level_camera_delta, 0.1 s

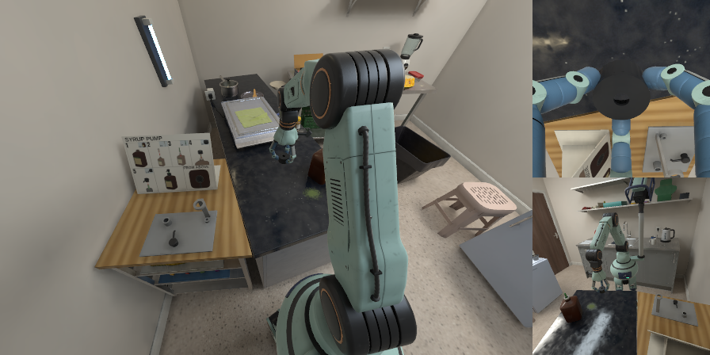R 77 514 585, -1 100 -1, -44 -1 -90, 40, tips 0 -28 146, 25 14 146, -24 14 146. Base. Camera 1569, 0 74 67, 100 0 0

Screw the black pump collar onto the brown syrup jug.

R555492527500500499485t500517493i479486490m521488490 B500500500
